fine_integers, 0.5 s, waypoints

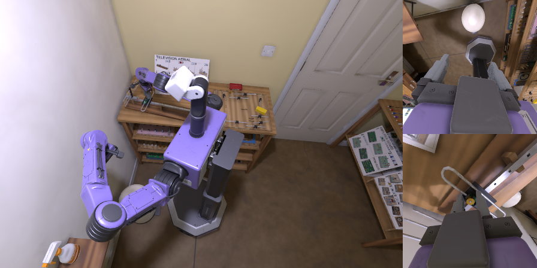R 613 -373 101, 0 0 -100, -90 45 0, 29. L 380 251 323, 0 0 -100, 0 -100 0, 94. Base. Camera -140 479 1233, 18 -53 -83, -91 -41 6
61329,-37319,10127,16531,-26705,30,2922,37953,25090,32255,31389,-1,-45,9400,0,0,0

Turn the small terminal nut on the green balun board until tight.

62369,-37244,10181,28259,-13716,24,2922,37936,25072,32269,31389,0,-44,9400,-1,2,2
